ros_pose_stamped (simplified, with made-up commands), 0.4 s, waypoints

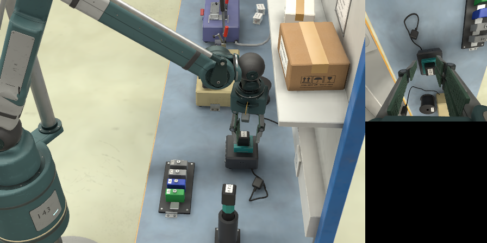R 665 505 173, -3 10 -99, -93 -36 -1, 59. Camera 1208 -569 1296, -45 60 -66, 82 58 -4
pose: {position: {x: 0.6646, y: 0.5053, z: 0.1727}, orientation: {x: -0.822, y: 0.567, z: 0.040, w: 0.031}}
gripper: {position: 0.0590}

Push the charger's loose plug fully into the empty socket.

pose: {position: {x: 0.7415, y: 0.4329, z: 0.1064}, orientation: {x: -0.730, y: 0.671, z: 0.099, w: 0.083}}
